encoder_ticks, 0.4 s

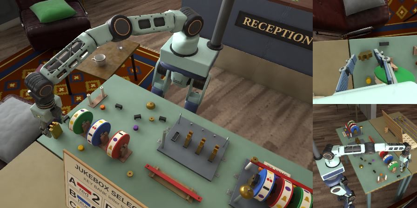R joints 34 77 38 37 -48 71 74, 674 -324 71, 2 -17 -98, -99 -12 0, 66. Torso joints 425. Base. Camera 941 279 855, -59 -27 -76, -46 88 5
2438,2920,2478,2464,1499,2858,2888,66,425,0,0,2048

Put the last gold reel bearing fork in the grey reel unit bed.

2438,2927,2474,2465,1500,2849,2889,66,425,0,0,2048
